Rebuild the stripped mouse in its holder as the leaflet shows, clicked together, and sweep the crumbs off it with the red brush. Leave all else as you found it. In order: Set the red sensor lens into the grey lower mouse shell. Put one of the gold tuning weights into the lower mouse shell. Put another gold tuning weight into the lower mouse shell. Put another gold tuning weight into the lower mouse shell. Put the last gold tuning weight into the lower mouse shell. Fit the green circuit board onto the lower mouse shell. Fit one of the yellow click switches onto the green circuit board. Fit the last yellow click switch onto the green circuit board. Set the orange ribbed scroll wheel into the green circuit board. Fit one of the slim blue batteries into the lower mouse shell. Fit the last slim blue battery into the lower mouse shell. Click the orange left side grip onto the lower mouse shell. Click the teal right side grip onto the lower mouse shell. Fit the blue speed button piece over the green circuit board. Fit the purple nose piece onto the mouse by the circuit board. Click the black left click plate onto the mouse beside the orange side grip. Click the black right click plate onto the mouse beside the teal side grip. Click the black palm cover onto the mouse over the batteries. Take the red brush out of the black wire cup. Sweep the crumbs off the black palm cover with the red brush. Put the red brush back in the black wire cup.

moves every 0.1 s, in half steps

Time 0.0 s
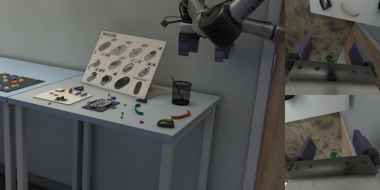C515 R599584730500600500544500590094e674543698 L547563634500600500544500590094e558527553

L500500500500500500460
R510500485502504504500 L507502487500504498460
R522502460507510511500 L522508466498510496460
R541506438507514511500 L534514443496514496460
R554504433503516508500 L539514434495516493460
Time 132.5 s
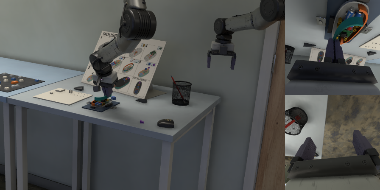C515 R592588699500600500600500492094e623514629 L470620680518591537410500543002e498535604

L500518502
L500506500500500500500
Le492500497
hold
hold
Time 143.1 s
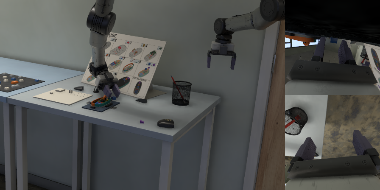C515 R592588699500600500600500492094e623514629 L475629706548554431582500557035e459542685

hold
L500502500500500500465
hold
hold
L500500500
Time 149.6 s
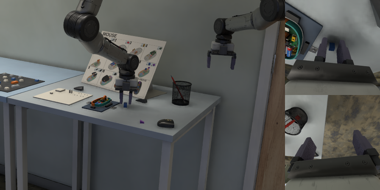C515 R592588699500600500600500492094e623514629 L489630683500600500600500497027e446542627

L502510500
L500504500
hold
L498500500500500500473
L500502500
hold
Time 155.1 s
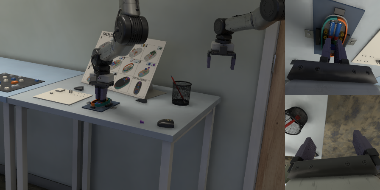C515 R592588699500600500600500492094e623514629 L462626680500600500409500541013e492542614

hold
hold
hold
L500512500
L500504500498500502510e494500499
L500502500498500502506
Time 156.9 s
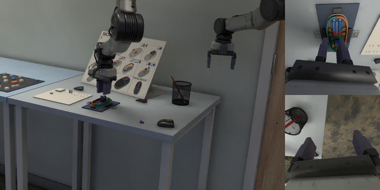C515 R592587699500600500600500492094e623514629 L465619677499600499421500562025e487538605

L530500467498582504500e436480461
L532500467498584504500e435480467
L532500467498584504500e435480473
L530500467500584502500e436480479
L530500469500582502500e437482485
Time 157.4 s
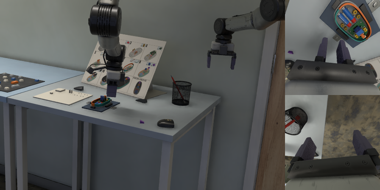C515 R592587699500600500600500492094e623514629 L475618667494600500498500600026e469533596

L532500469500582504500e439484491
L532500469502584502500
L532500469502584502500
L532500469502582502500
L534500469502582502500
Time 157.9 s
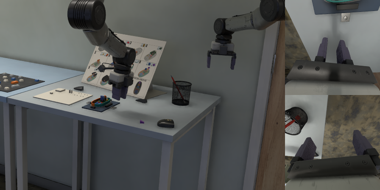C515 R592588699500600500600500492094e623514629 L483618660493600506564500577026e454529595

L532500467504584502500e450492515
L532500469504584500500e450494519
L534500469504582500500e458496520
L535500470504582500500
L534500467502582500500
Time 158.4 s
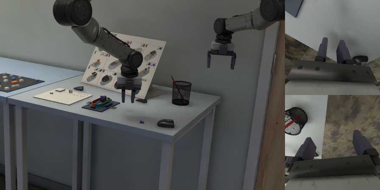C515 R592587699500600500600500492094e623514629 L493618650500599513600500499026e442527599

L532500467502584498500
L536500468502584498500
L534500467502584498500
L536500468502584496500
L534500467502582496500e479510542
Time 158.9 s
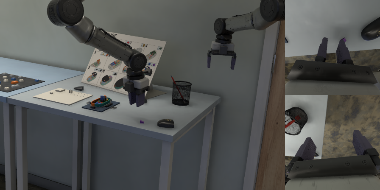C515 R592588699500600500600500492094e623514629 L503618641512599511569500427026e435528607

L534500465502582496500e483514544
L532502467500580496500e489516543
L527508471500568496500e498518538
L520520478500552498500
L511536487500528498500
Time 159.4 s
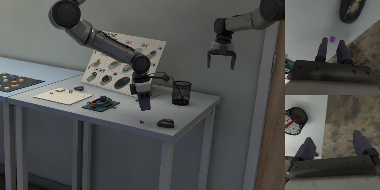C515 R592588699500600500600500492094e623514629 L510620633519598502508500400026e433533618

L504542496
L500528500498502500500
hold
hold
hold
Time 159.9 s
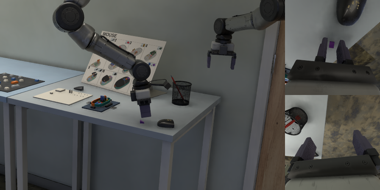C515 R592588699500600500600500492094e623514629 L511626633520598500504500400026e435535620

hold
hold
L500514500500498500500
L500526500
L502526500502498500500
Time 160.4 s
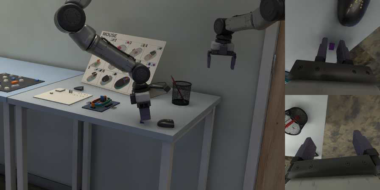C515 R592588699500600500600500492094e623514629 L511630633520598501505500400026e437536620

L502520500
L500514498
L500508500
hold
hold
L500500500500500500474
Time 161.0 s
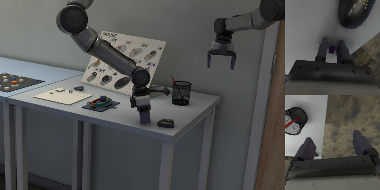C515 R592588699500600500600500492094e623514629 L511632633520598501505500400026e439537620

L500502500
hold
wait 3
L500500500
hold
hold
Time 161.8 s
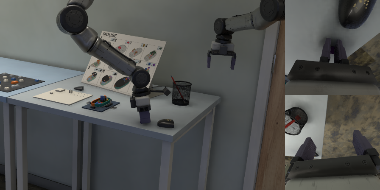C515 R592588699500600500600500492094e623514629 L511633633520598501505500400013e439537620

L500480500
L498456502
L493434507498496500500
L485428523500488500500
L464452556500472500500
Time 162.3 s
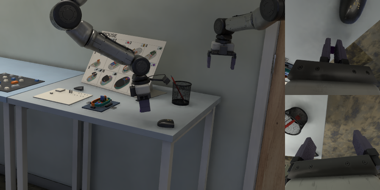C515 R592588699500600500600500492094e623514629 L510622634520598501508500400013e432532618

L442482590500456500500e462484518
L432498607500448500500e465488526
L432500607500448500500
L434500603500448500500
L434500607502448500500
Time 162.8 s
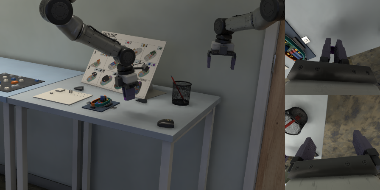C515 R592588699500600500600500492094e623514629 L492617661517598510553499415013e424529623

L432500607502448500500
L430500603500448500500
L433500601500450500500
L439502596500452500500
L454512571500464502500
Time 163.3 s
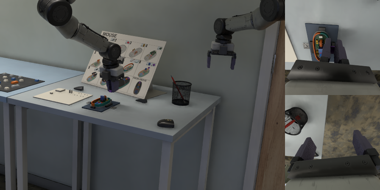C515 R592588699500600500600500492094e623514629 L473618689511598517586499450013e422530630

L471522543500478502500
L488520519500490500500
L497512506
L500506500
hold
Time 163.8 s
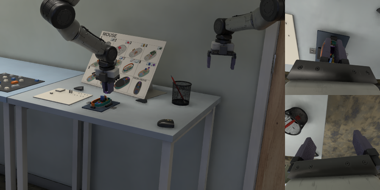C515 R592588699500600500600500492094e623514629 L469622695508598518591500459013e424532633

hold
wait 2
L500504498502498500500
L500508498
L500514498
L498516500
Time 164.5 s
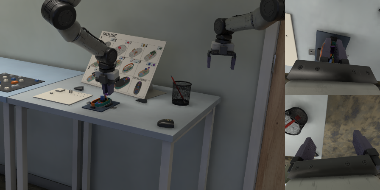C515 R592588699500600500600500492094e623514629 L469624695508598519591500459013e425532633

L500516500e501502508
L500514498
L500510500
L500510500
L500510500
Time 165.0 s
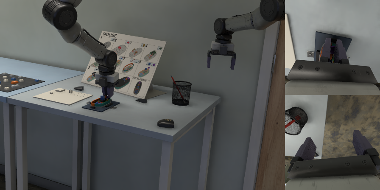C515 R592588699500600500600500492094e623514629 L469627695508598518591500459013e425533634

L500514500
L500518500
L500520500
hold
hold
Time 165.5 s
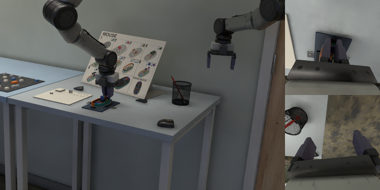C515 R592588699500600500600500492094e623514629 L469627695508598518591500459013e426533634

hold
hold
L500512498
L500504498502500500510
L500502498500500500506
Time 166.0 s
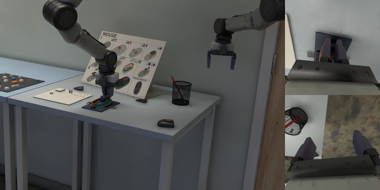C515 R592588699500600500600500492094e623514629 L469627695508598518591500459013e426533634

hold
hold
hold
hold
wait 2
L500478500
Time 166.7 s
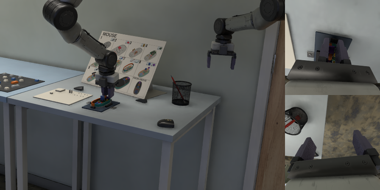C515 R592587699500600500600500492094e623514629 L469627695508598518591500459019e426533634

L496458504500500500540
L475458523498500502540
L452468549496500502540
L434482573492500503540
L419496582489500505540
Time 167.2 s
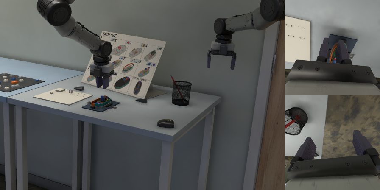C515 R592587699500600500600500492094e623514629 L460618704506599514591500459026e419529639

L416502585489500505537
L414502585487500505500
L414502587487500505500
L416502585489500505500
L428504573491500505500
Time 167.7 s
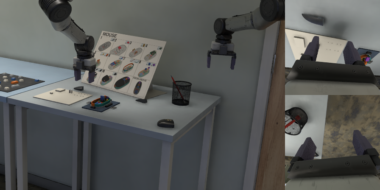C515 R592587699500600500600500492094e623514629 L436619727502600504591499459063e416528660

L441510558493500505500
L466528535496500504500
L487540513
L500528500
L500510498
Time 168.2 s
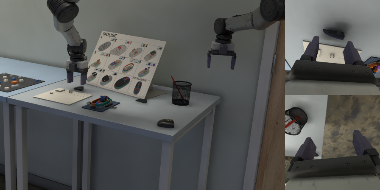C515 R592587699500600500600500492094e623514629 L428625736500600500591500459063e421530671

hold
hold
hold
L500516500500498500500
L500530500
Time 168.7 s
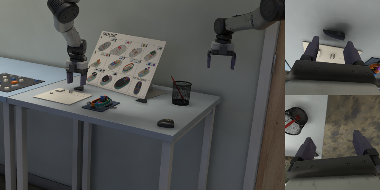C515 R592588699500600500600500492094e623514629 L427627736500600500592500460063e422530671

L502532500500498500500
L500524500
L498518500
L500512500
hold
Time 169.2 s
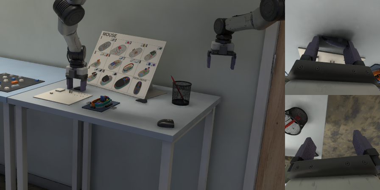C515 R592588699500600500600500492094e623514629 L428633736500600500592500461063e427532675

hold
L498500500500500500460
L500502500500500500460
L500502500500500500460
hold
hold
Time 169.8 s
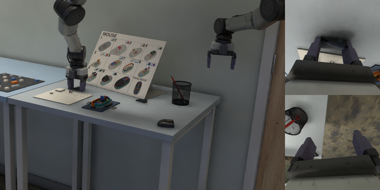C515 R592588699500600500600500492094e623514629 L428633736500600500592500461055e427533675

L500500500500500500460
L500500500500500500490
L500500500500500500490
L500500500500500500490
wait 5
L500480500
L502458498500502500500
L505436490500510500500e449472466
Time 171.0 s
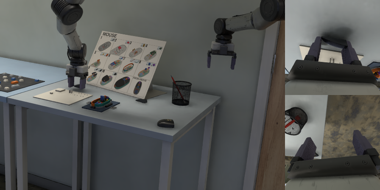C515 R592588699500600500600500492094e623514629 L428629736500600500592500460053e424531672

L515428477500522500500
L532452449500550500500
L553486421498574500500
L562500410498586500500
L562502410500590498500
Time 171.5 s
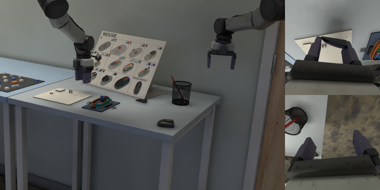C515 R592588699500600500600500492094e623514629 L438619720499600500559500420053e413524659

L560502412500588498500
L560502412498588500500
L560500412498586500500
L557500418500582500500
L546506433500566500500
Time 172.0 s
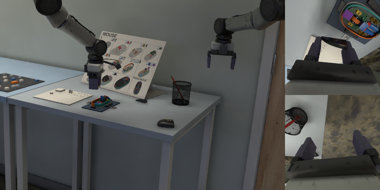C515 R592588699500600500600500492094e623514629 L455619696500600500480500402053e409522652

L531512453500546500500
L517514478500524500500
L505512492
L500506500
hold
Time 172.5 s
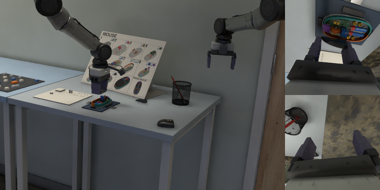C515 R592588699500600500600500492094e623514629 L459622690500600500460500409053e410523651

L500500502500500500500
hold
hold
hold
L498504498
L498508498500500498500
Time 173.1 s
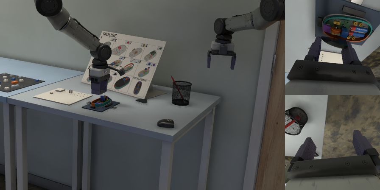C515 R592588699500600500600500492094e623514629 L459622690500600500460500409053e410523651

L500512498
L500516500
L500518500
L500516500
L502512500
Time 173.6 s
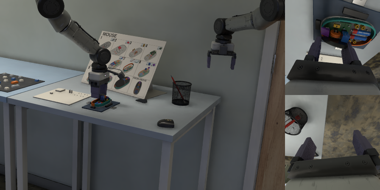C515 R592588699500600500600500492094e623514629 L459626690501600500460501409053e412524652

L502510500
L502510500
L500510500
L500510500
L500514500
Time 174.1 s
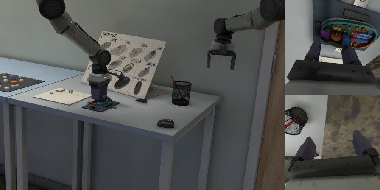C515 R592588699500600500600500492094e623514629 L459628690501600500460501409053e413525652

L500518500
L500522500
L500522500502500500500
hold
hold
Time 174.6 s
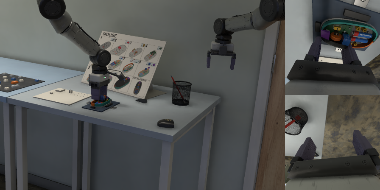C515 R592588699500600500600500492094e623514629 L459628690501600499460499408053e414526653

L500512498
L500504498504500500510e498498502
L500502498502500500505
hold
hold
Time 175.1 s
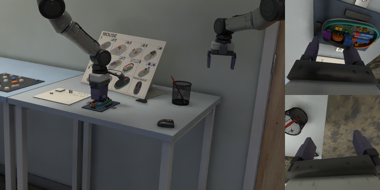C515 R592587699500600500600500492094e623514629 L460628690501600500460500408062e413525653

hold
hold
hold
hold
hold
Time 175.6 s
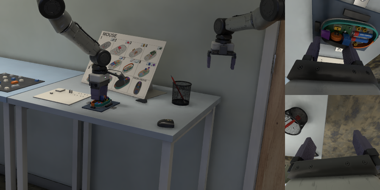C515 R592587699500600500600500492094e623514629 L459628690501600500460500408058e413525653

hold
hold
hold
hold
hold
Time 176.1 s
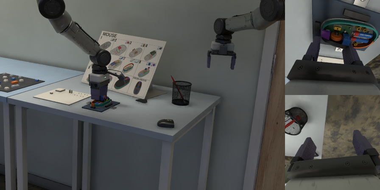C515 R592588699500600500600500492094e623514629 L459628690501600500460500408058e413525653

hold
hold
hold
L500476500
L506452503500496500505
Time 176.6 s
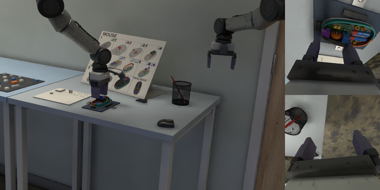C515 R592587699500600500600500492094e623514629 L460626690501600500460500408058e412524653

L531454509500474500500
L564470519500452500500
L592488526500436500500
L599498529500428500500
L601500529500424500500
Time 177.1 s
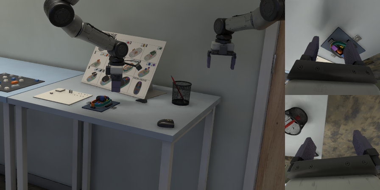C515 R592587699500600500600500492094e623514629 L480619696501600500512500401063e421532652

L601500529500424502500
L601500529500424502500
L599500529500426500500
L584506523500436500500
L565514517500450500500
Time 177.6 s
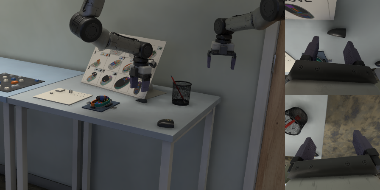C515 R592587699500600500600500492094e623514629 L504619704500600500568500426063e447546651

L537526510500472500500
L514536504502490500500
L500526500
hold
hold
hold
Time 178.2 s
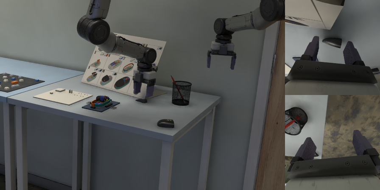C515 R592588699500600500600500492094e623514629 L508625705500600500577500436063e455548652

L500500500
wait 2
L500516500
L500530502
L502532502
L502526500
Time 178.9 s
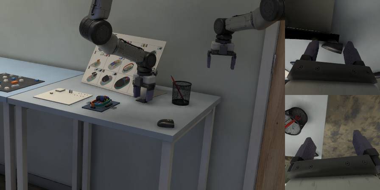C515 R592588699500600500600500492094e623514629 L509631705500600500577500436063e457548653

L500518500
L500510500
L500504500
hold
L500500500500500500460
L500502500500500500460
L500502500500500500460
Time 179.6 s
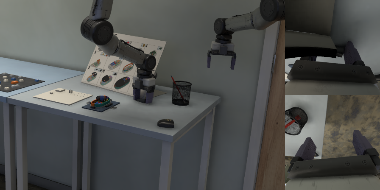C515 R592588699500600500600500492094e623514629 L509633705500600500577500436063e458548654

hold
L500500500500500500460
L500500500500500500490
L500500500500500500490
L500500500500500500490
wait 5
L500474500
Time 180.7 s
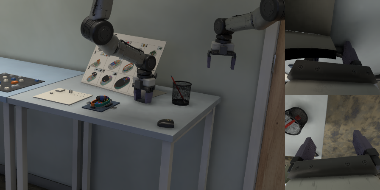C515 R592588699500600500600500492094e623514629 L509633705500600500577500436053e458548654

L498446498500504500500e470494495
L483434490500516500500
L464436482498534500500
L439460467498558500500
L422488457500578500500
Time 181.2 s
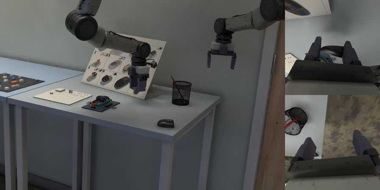C515 R592587699500600500600500492094e623514629 L502619701500600500557500418053e443544651

L413500452500586500500
L413500452500586500500
L415500452500586500500
L418502455498582500500
L435506465500566500500
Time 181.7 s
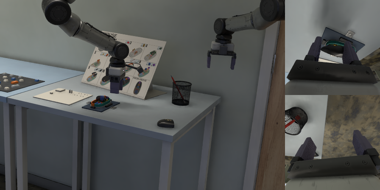C515 R592588699500600500600500492094e623514629 L476619687500600500474500403053e419530651

L456512475500546500500
L479514486500524500500
L492510495
L500506500
hold
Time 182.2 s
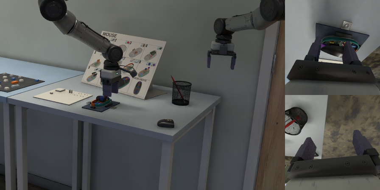C515 R592588699500600500600500492094e623514629 L472621684500600500459500409053e415527651

hold
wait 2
L500504500
L500508500498500500500
L500512500
L500516502
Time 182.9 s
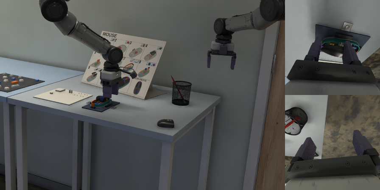C515 R592588699500600500600500492094e623514629 L472624684500600499460500409053e416528651

L500516500
L500514500
L500514500
L500512500
L498510500
